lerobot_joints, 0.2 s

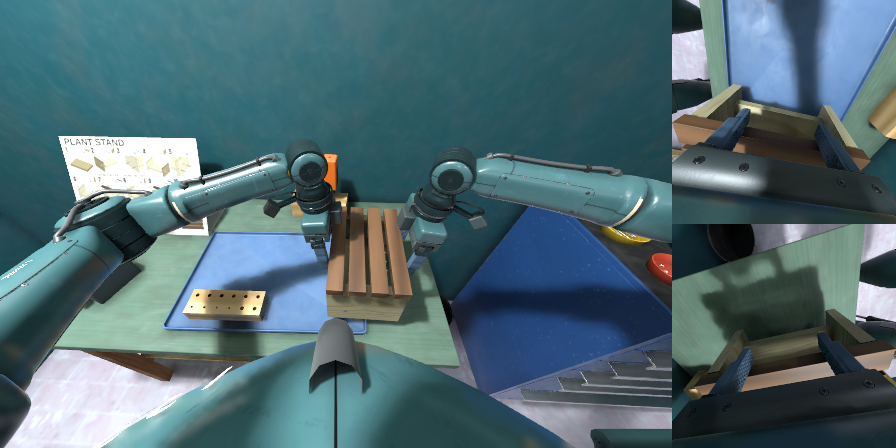R joints 84 48 -90 112 88 -80 -22, 422 -156 157, 1 14 -99, -100 7 0, 90. L joints 73 22 -75 98 78 -93 -21, 437 20 160, -2 -14 -99, 100 -6 -1, 90. Torso joints 405. Base. Head 0 45. Camera 111 0 555, 71 0 -71, 0 -100 0
{"right_j1.pos": 84.1, "right_j2.pos": 47.9, "right_j3.pos": -89.7, "right_j4.pos": 111.9, "right_j5.pos": 88.1, "right_j6.pos": -80.4, "right_j7.pos": -22.5, "right_grip.pos": 82, "left_j1.pos": 72.7, "left_j2.pos": 21.6, "left_j3.pos": -74.8, "left_j4.pos": 97.9, "left_j5.pos": 78.3, "left_j6.pos": -93.3, "left_j7.pos": -20.5, "left_grip.pos": 82, "t1.pos": 405.0, "forward.pos": 0.0, "left.pos": 0.0, "turn_left.pos": 0.0, "pan.pos": -0.1, "tilt.pos": 45.1}

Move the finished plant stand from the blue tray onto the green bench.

{"right_j1.pos": 83.8, "right_j2.pos": 55.0, "right_j3.pos": -89.0, "right_j4.pos": 113.6, "right_j5.pos": 89.5, "right_j6.pos": -79.2, "right_j7.pos": -28.9, "right_grip.pos": 82, "left_j1.pos": 73.0, "left_j2.pos": 13.4, "left_j3.pos": -75.4, "left_j4.pos": 94.1, "left_j5.pos": 77.0, "left_j6.pos": -91.6, "left_j7.pos": -15.6, "left_grip.pos": 82, "t1.pos": 406.4, "forward.pos": 0.0, "left.pos": 0.0, "turn_left.pos": 0.0, "pan.pos": 0.0, "tilt.pos": 45.1}
